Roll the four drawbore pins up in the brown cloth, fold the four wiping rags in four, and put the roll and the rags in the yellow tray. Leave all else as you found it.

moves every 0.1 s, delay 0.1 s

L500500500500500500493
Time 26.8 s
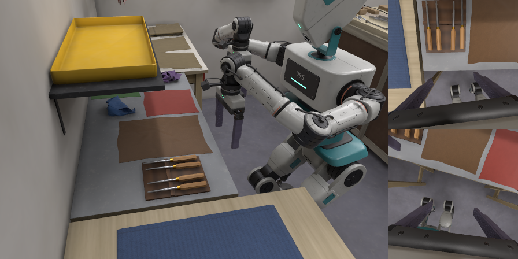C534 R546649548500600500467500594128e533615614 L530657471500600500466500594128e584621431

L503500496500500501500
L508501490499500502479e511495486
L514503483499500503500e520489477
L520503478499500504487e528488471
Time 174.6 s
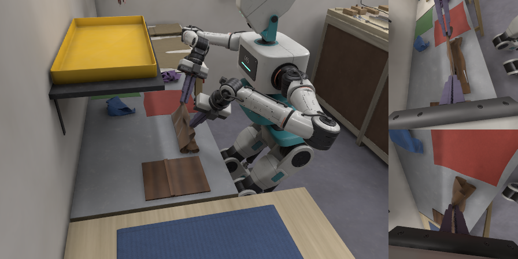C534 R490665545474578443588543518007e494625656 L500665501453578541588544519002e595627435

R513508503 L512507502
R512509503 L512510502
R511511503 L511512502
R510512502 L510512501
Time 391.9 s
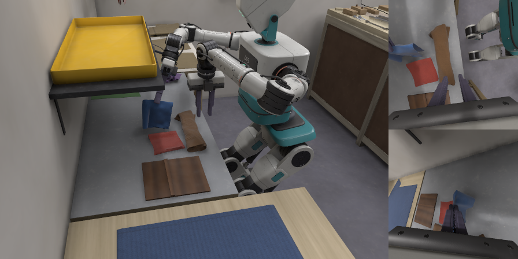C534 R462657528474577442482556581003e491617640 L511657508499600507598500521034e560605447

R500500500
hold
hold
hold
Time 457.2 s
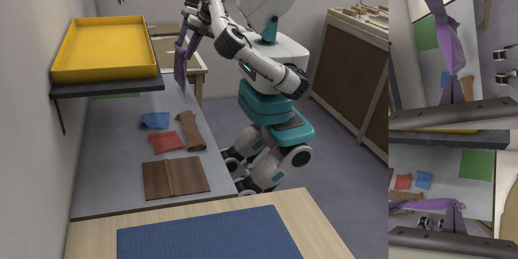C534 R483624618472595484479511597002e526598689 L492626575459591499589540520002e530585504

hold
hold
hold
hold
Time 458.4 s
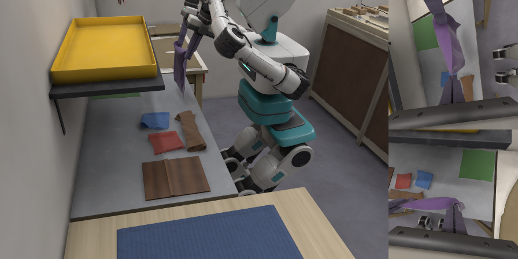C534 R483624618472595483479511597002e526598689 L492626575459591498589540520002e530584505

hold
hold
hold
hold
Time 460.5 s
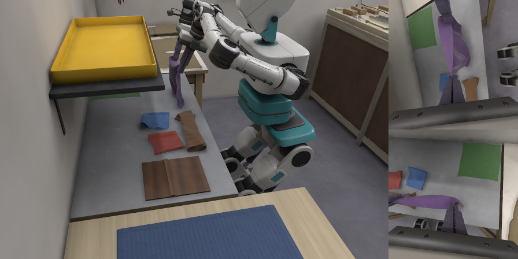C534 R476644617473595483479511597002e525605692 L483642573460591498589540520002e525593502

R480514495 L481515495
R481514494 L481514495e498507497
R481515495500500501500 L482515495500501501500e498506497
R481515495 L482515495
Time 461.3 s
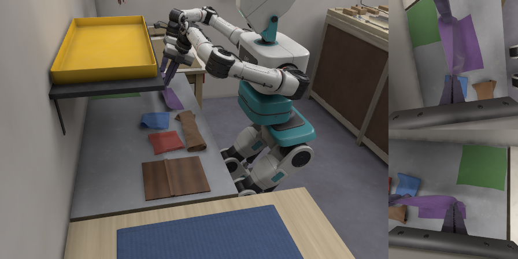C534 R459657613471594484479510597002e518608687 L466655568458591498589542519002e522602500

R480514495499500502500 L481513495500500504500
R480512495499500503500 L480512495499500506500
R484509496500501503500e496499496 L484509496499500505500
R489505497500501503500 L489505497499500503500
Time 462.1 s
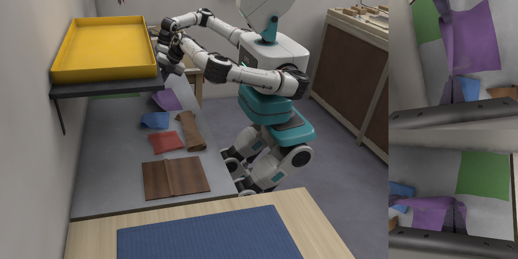C534 R447665610467593483479510597002e513609682 L455663565450587496585550519002e521607500

hold
R504500502500499499500 L506501502
R508501503501499499500 L512503504499499501500
R512503504502498498500 L517505506499499502500
R515506505502498497500 L520508507499498503500e501496502
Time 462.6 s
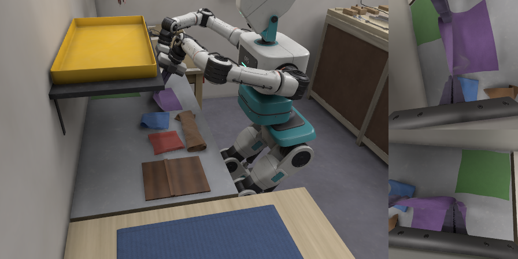C534 R449665610468593483478510597002e514609683 L456663566450586496585550519002e521607500

R516508506502498497500 L520510506499498503500
R517509506502498497500 L520511506499498502500
R517511505502498497500 L519513506499498502500
R517514505502498497500 L518516506499498502500
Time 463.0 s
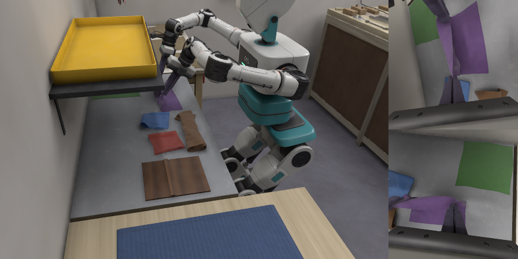C534 R456668613472595485476508597002e516610686 L466667569446584493581554521002e521606501

R516515506503498497500 L516517506499498502500
R514516505503498497500 L515517505499498502500
R513517504502498497500 L514517504499498502500
R512517504502498497500 L513517504499499502500
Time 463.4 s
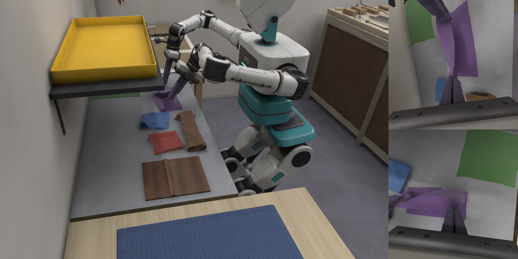C534 R463675615476596488473505596002e517612688 L473674571443582490579557522002e520608504

R511517504502498498500 L511517504499499502500
R510518504501499498500e503502503 L510516503499498502500
R508515503501499498500 L508513502
R505509502 L505509502499499501500
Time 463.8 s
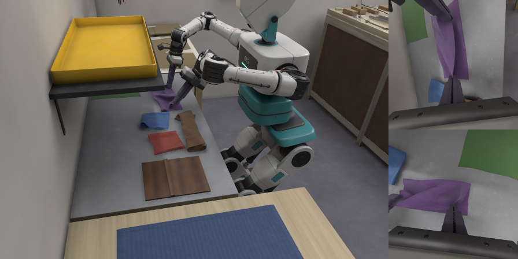C534 R468683617480597490471504596002e518614689 L478682573441580488576560524002e519611508

R503505501 L502505501
hold
hold
hold
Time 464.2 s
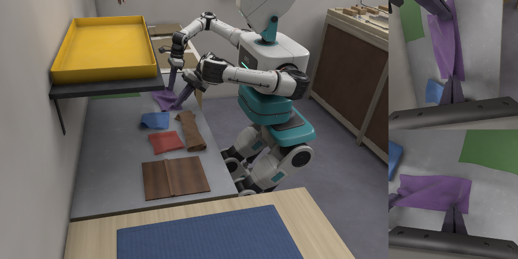C534 R469685617481598490471504596002e519615689 L480684573440579486576561524002e519612510

Le499506498
Le497520495
L500500500500500501500e497530494
Re500504501 Le498535495
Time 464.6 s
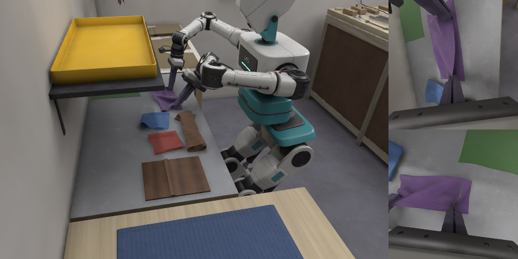C534 R469685617481598490471504596002e519615689 L480684574441579487576561524002e518616509

Le499536496
R500500500e499496499 Le500534498
Le503537500
Le504530504
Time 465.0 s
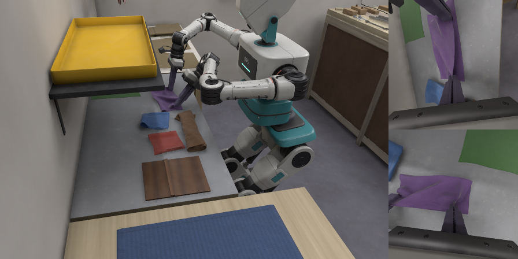C534 R469685617481598490471504596002e519616689 L480684574440579487576561524002e518632507

R500503500 L503502501497498502500
R500503499 L504501502495497503500e499497515
L505501502494497504500e498490517
R501502500 L505501501495497503500e498487515
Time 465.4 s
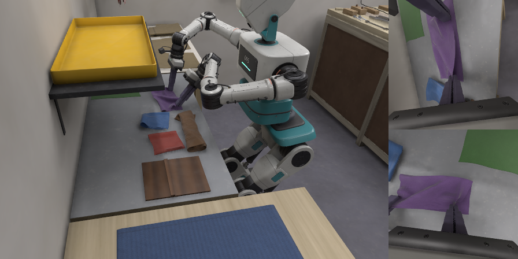C534 R469686617481598490471504596002e518615689 L481684574439577482574564523002e518639511

R501502500 L506501501495496503500e499490516
R500502500 L505501501495496503500e500493516
R500502500 L505502501495497502500e501497515
R500503500 L504501501496497502500e501499513
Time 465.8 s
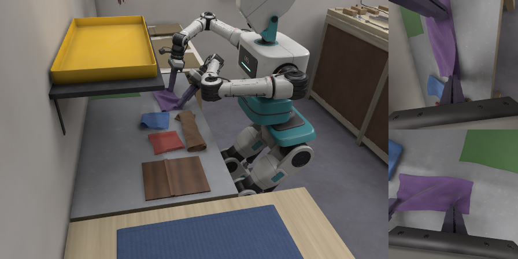C534 R469687617481598490471504595002e518615689 L483685574436572472568570522002e518634518

R501503500 L505502501496497503500
R501503501 L504502500497497503500
hold
hold
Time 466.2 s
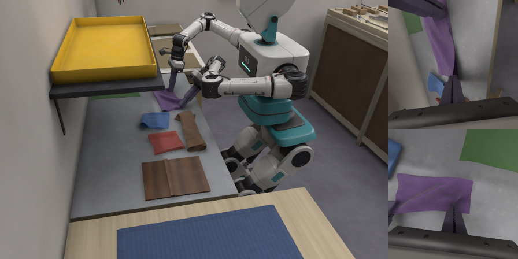C534 R470688617481598490471504596002e518616689 L485686575435568466565573521002e518635523

hold
R504500501501500500500 L500501500499500500500
R508500501502500500500
R509500502 L500501500
R508500502502499500500 L500501500500500500510
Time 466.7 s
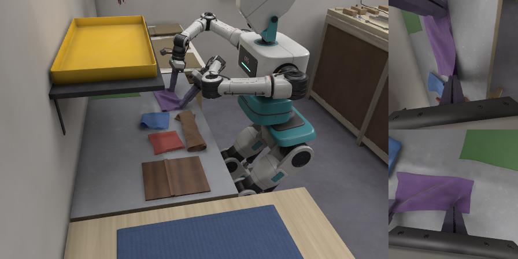C534 R471688617481598492471502596002e519616690 L485686575435567465565573520002e519635524

R505500501 L500500500501500499504
R503501501501500501510 L500499500501500499508e499492498
R501502501501500501504 L499498500e499488500
R501502501500500500506 L499497500500501500508e499490499
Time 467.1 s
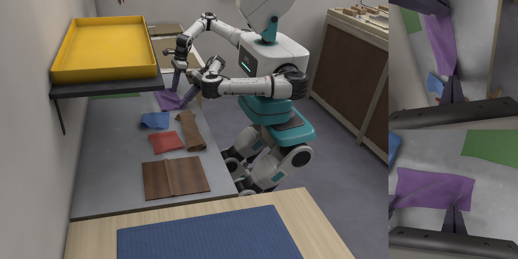C534 R474688618480598493470500595002e519616690 L485686575436568466566572521008e518634523

R500502501 L499499500501501499500e499492497
R500501501500500500511 L500499500502501499500e499489497
R499501502 L503499501502501499500e499489496
R499501503500500500508 L506499501501501499500e499491498
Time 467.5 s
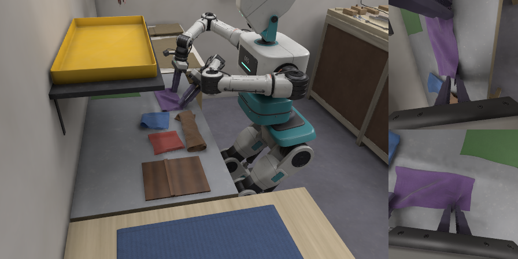C534 R474689618480598493470500595014e520616690 L485685575436569467566572521016e518629523

R499500504 L508500502501501498500e500494500
R499500505500500500507 L510500503502501498500e501493500
R498500505 L510500503502501499500e500493500
R498500504500500500507 L510501502502501499500e500494499
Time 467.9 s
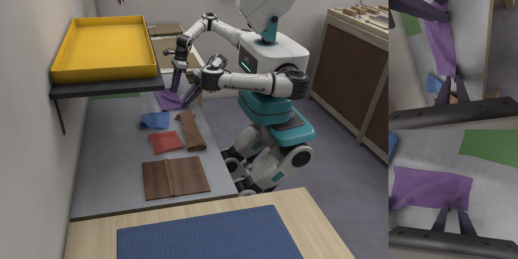C534 R473689620480598493470500595030e521617691 L488685576437571471568570522016e518625522

R499500504 L510500503502501499500e500492499
R499501504501500500506 L510500502501501498500e500492499
R499500504 L510499503501502498500e501490502
R499500503500500500500 L510498502502501499500e501492502
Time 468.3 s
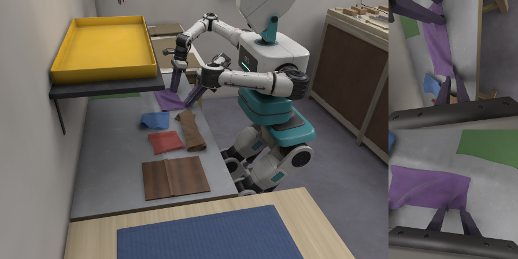C534 R473689622480598494470500595043e522617692 L493685577437573474570568522016e518622522

R499500502 L506499501e500496499
hold
hold
R500500500
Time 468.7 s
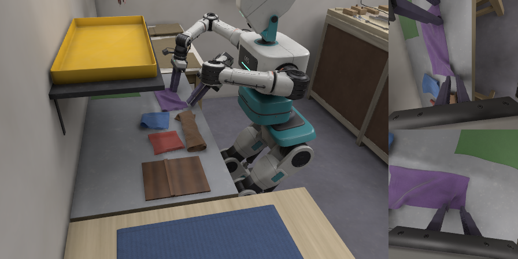C534 R473689623480598494470500595043e522617693 L495685577438574476571567523016e518620523

R500499500 L500499500500500499500
R500495500 L502497501501501497500e500494496
R501491501 L503495501502501495497e500492494
R501490501 L504495501502500494500e500491493
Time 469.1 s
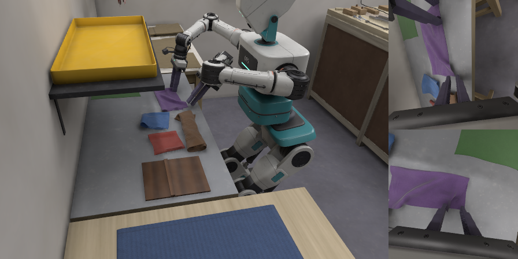C534 R473687623480598494470500595043e522617693 L496684577440576477573565523016e518619522

R501490501 L503495501503500494500e500490491
R501491501 L501495501504501493500e500493489
R501492501 L500495501504501492496
R500492502500500501500 L498495500505501491500
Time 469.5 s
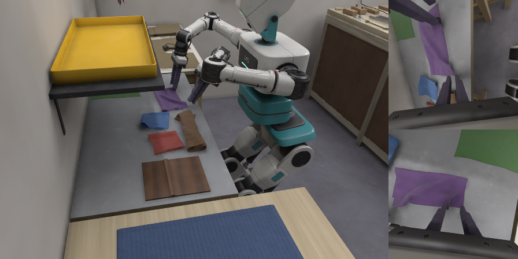C534 R473684623480598494470500595043e523616693 L497682578446582480578557525013e518615518

R500492503 L497495500505501490500
R501493503499500501500 L495495499505501490500
R500494504499500501500 L492496499505501491500
R500495504500500501500 L490496498505501491500
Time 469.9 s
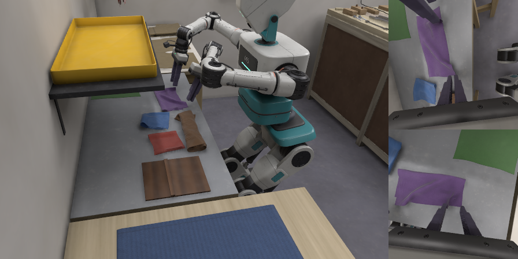C534 R473680624478597493470500595043e525616694 L495680578459590488586543527007e518616511

R500495504500500501500 L490495498505501491503
R500497503 L494497499504501494503
L498500500501501498503
L500500500500500501496
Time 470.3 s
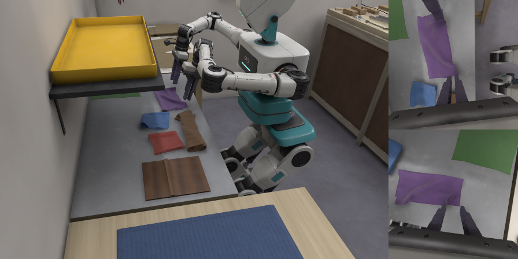C534 R473678626477597493470500595043e527616696 L492678577470595495591530528010e518618506

hold
L500500500
hold
hold
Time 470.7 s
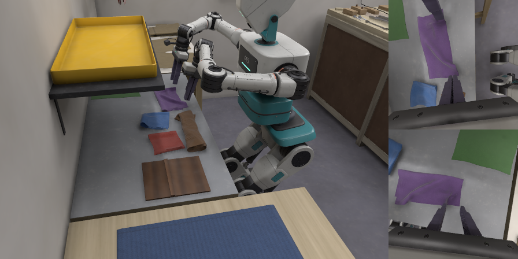C534 R473678626477597493470500595043e527616696 L492678577469595495591531528003e518618506

hold
R497502492501500496491 L497502501
R493503485502500492482 L494505503
R491505483503500491500 L494507503
R493506486503500491472 L495507502
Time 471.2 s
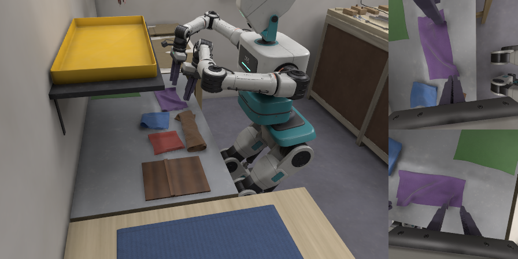C534 R472679623483598494470500595043e521614691 L490679578469595494591531528003e518619507

R496506490503500491500 L496507502
R498506494503500491500 L497508501
R499508497 L499508501
R499509499 L499508500
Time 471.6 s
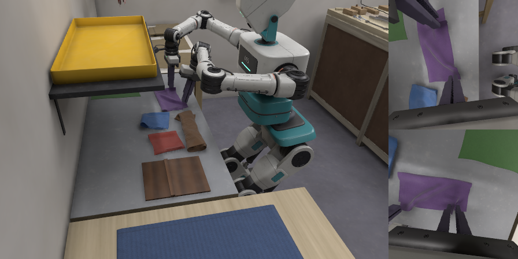C534 R470682618497600499470500595015e512612682 L489682578469595494591531528003e518621508

R500510500 L500508500
R500511500500500500500 L500509499
R500512500 L500509500
R500512500e500500500 L500509500
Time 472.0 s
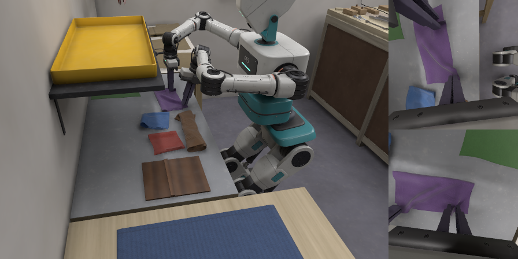C534 R470685618498600500470500595015e511613682 L489686579469595495591531528003e518623507

R501510501 L500506500
R500502500500500500497
hold
hold
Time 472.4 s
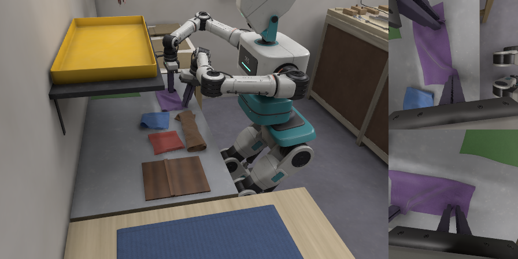C534 R470689618498600500470500595015e511613681 L489688579469595495591531528003e518624507

R500502500
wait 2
R499502501500500500506 L499501499
R499502502500500500511 L499501498
R499502503 L499501497
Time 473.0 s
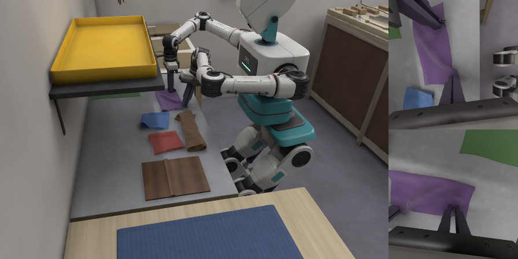C534 R470689618498600500470500595012e511613681 L488688578469595495591531528003e518624507

R499502504500500500516
R499502504 L499501498
R499502504500500500505 L499501497
R499502504
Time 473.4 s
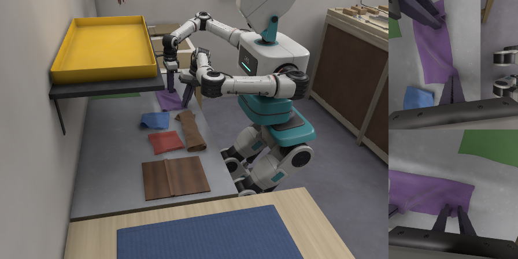C534 R469689619498600499470500595028e511613682 L488688577469595495591531528003e518624506

R499502504500500500506 L500501498
R499502504 L500501498
R499502504500500500505 L499501497
R499502504 L499501497
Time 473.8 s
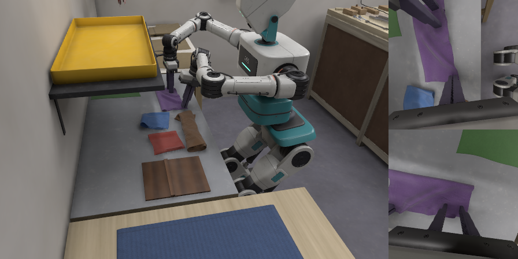C534 R469689620498600499470500595042e512614683 L488688576469595495591531528003e518624506

R499502504500500500506 L499501498
R499502504 L499501498
R499502504 L499501498
R499502503
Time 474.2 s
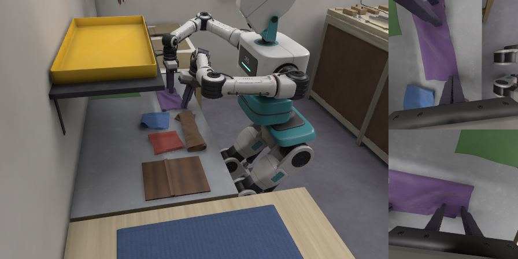C534 R469689621498600499470500595047e512614684 L488688575469595495591531529003e518624505

hold
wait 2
L498501499
L496501499
L494501499
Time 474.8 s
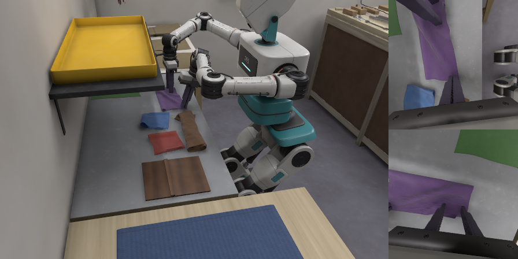C534 R468689622498600499470500595047e513614684 L488688575469595495591531528003e518624504

L494501500
L494501500
L494501500
L494501500
